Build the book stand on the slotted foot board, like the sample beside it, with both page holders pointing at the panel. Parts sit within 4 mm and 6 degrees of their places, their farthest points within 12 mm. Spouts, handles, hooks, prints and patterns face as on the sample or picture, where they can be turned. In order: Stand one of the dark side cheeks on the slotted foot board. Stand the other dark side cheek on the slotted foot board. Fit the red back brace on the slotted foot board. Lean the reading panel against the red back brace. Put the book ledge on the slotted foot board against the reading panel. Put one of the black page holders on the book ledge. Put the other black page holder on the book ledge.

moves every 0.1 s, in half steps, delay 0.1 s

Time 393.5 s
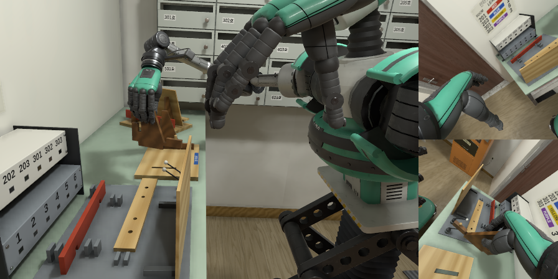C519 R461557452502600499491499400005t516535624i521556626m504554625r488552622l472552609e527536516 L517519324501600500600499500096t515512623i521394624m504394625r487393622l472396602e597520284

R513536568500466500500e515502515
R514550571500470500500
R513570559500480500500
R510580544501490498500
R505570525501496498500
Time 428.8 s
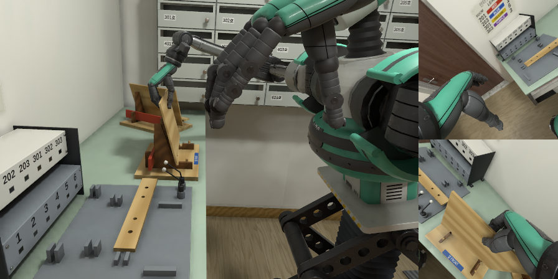C519 R464557494524597499407523471001t516538624i522556626m504553626r488549622l472551609e550525533 L517519324501600500600499500096t515512623i521394624m504394625r487393622l472396602e596520284

R501496498
hold
hold
R500508500501502498500
R497518501502504496500
R497522501502504496500
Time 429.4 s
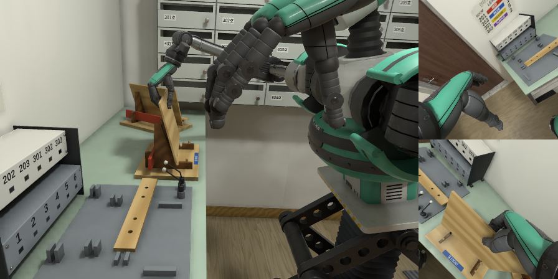C519 R464558493525597499407524472001t516538624i522556626m504553626r488549622l472551609e549526533 L517519324501600500600499500096t515512623i521394624m504394625r487393622l472396602e596520284

R497518501502504496500r501496498
R499510502
R500502500501502498500
hold
hold
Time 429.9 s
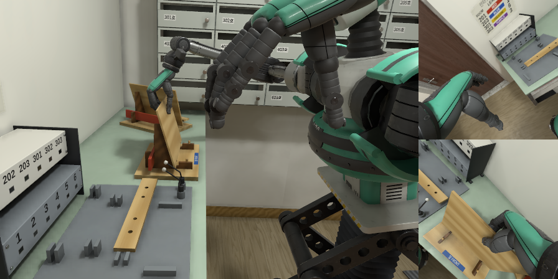C519 R463562494528596499407527475001t516538624i522556626m504553626r488549621l472551609e548526533 L517519324501600500600499500096t515512623i521394624m504394625r487393622l472396602e596520284

R500502500
R500506500501500498500
R502508501
R500510500500500496500
R500510500
